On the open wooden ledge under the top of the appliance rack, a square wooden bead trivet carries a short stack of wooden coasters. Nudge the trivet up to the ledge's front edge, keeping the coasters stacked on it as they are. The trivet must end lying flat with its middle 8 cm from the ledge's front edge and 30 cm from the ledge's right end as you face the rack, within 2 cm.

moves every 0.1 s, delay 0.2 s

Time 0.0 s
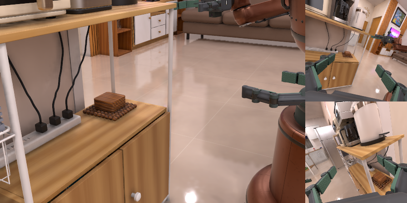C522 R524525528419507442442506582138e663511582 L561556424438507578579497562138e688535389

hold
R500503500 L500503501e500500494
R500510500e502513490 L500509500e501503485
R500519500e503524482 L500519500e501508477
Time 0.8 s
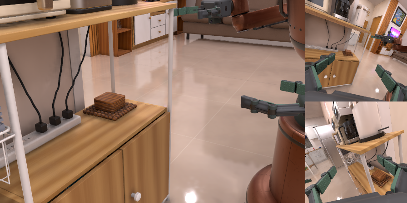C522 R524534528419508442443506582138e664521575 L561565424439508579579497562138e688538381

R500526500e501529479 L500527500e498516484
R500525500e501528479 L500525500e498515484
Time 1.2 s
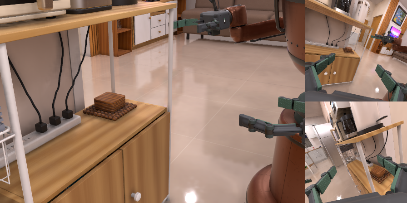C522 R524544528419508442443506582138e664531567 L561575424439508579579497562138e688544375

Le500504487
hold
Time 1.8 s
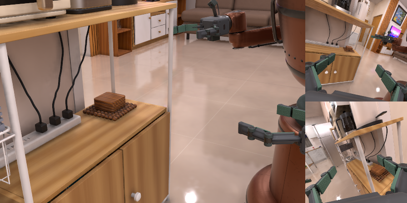C522 R524547528419507442443506582138e665537563 L561578424439507579579498562138e687546370

R500501500500501499500
R500501500500502497500
R501502499499504494500
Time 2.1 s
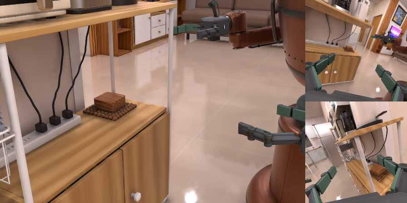C522 R524547528419507442443506582138e665537563 L561578424439507579579498562138e687546370

R501504498498507492500
R502507495497510489500
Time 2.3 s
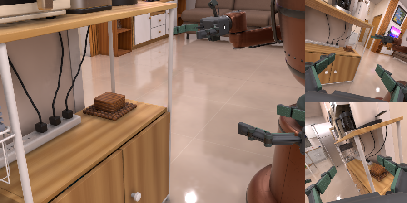C522 R524547527418508443444507582138e665535564 L561578424439507579579498562138e687546370

R503509493496512487500
R505511490494513486500
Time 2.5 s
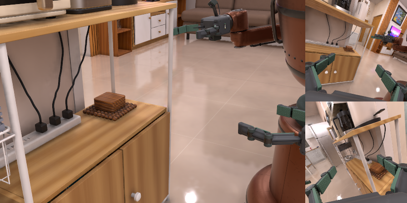C522 R524548527416512447448511585138e667533565 L561578424439507579579498562138e687546370

R507513489492514486500
R507516487491515487500
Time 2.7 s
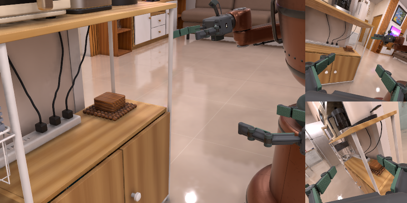C522 R524549526414517453455517588138e668529569 L561578424439507579579498562138e687546370

R507518485490516488500
R506521485490516488500
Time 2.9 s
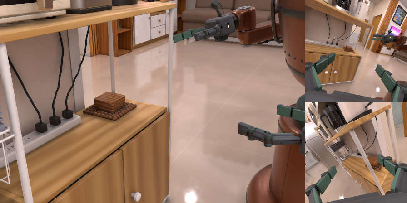C522 R526552524412522459465525590138e667525574 L561578424439507579579498562138e687546370

R505524486490517488500
R502526487491517488500
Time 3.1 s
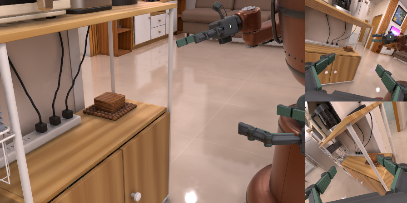C522 R526555521410526466475532591138e663523581 L561578424439507579579498562138e687546370

R498527487492517487500
R494527486493517487500
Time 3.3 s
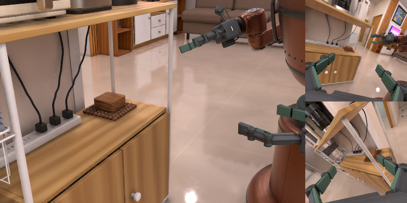C522 R527559519408531474487539591138e659526583 L561578424439507579579498562138e687546370

R491527484493516486500
R487526482494516485500
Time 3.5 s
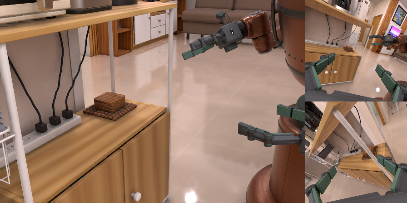C522 R527563517408536481499544590138e655532581 L561578424439507579579498562138e687546370

R484523479495516484500
R479522477496516484500
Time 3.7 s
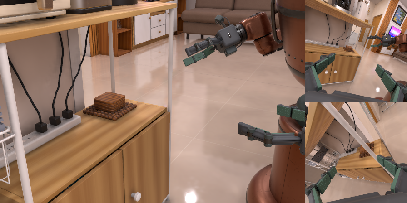C522 R525568514410542489511547587138e650540575 L561578424439507579579498562138e687546370

R474521476497517484500
R467521478499517485500
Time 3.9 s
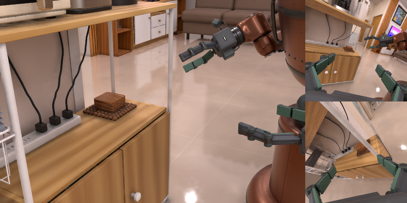C522 R522572511413550496524549584138e644550567 L561578424439507579579498562138e687546370

R462521480502517486500
R457522486505518488500
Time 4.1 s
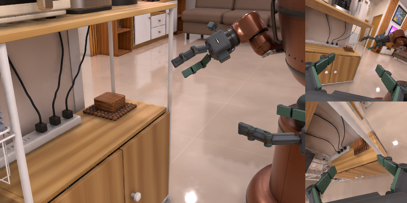C522 R517575507418557503536547580138e635559555 L561578424439507579579498562138e687546370

R453523493507518490500
R449524503509518491500
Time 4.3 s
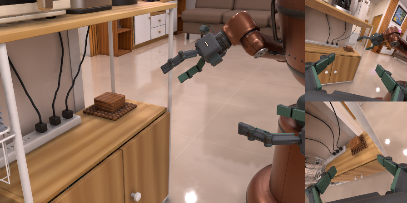C522 R510579503423563512547543577138e625566543 L561578424439507579579498562138e687546370

R447523511511518492500
R446521519511518492500
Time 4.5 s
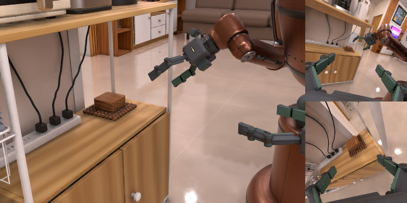C522 R502583502429567522557537573138e614569533 L561578424439507579579498562138e687546370

R447519525510519492500
R448515530509519492500
